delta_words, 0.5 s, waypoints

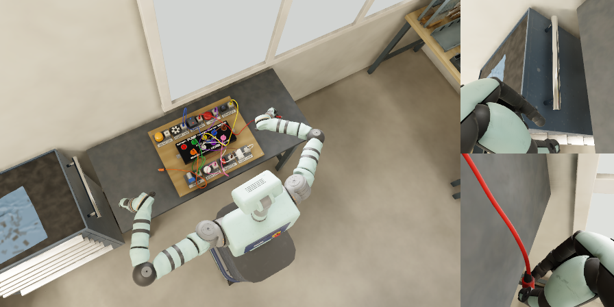R 408 1791 871, 70 72 3, -4 0 100, 2, tips 12 29 104, 13 50 105, 6 38 52. L -360 1635 293, -10 97 -24, 93 0 -38, 10, tips 13 -23 104, 13 -56 105, 5 -36 62. Base. Camera 2694, 7 94 33, 100 -7 0

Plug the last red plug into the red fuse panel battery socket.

R left 66 up 68 near 24 tipnear 2 ccw 2 tipleft 28 close 2t502516494i503484494m500500500 L right 1 near 1 close 1t500500500i500500500m500500499 B500500500
